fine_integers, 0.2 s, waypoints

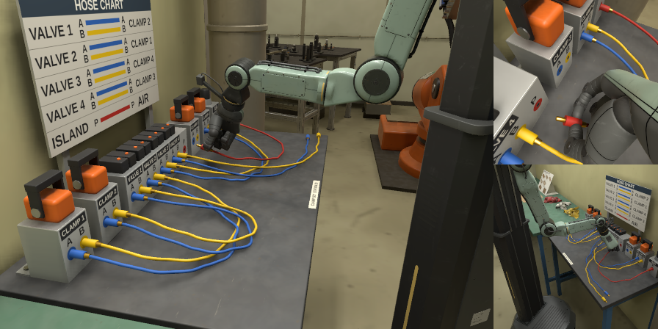R 458 391 48, -15 52 -84, 80 -43 -41, 0, tips 23 44 128, 29 70 130, 8 54 75, -13 52 67. Base. Camera -587 653 462, 86 -32 -39, -35 -94 0
45753,39108,4792,-22675,-12249,-1659,0,2268,4392,12776,2862,7008,12961,827,5419,7529,-1349,5196,6671,0,0,0

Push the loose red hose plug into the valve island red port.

45769,39134,4791,-22716,-12182,-1599,0,2401,5306,12355,2588,6134,12553,827,5465,7424,-1350,5294,6517,-4,0,0
